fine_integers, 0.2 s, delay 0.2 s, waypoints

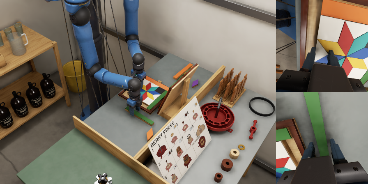R 448 -190 27, 0 0 -100, 0 -100 0, 45. L 320 0 39, 0 0 -100, 100 0 0, 36. Base. Camera 1226 -1112 1349, -46 56 -69, 77 64 0
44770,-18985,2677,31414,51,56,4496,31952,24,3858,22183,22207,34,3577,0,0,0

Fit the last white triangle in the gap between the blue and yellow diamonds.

44764,-19063,2733,31427,123,29,496,31910,44,3894,22184,22205,38,4577,-71,-38,0
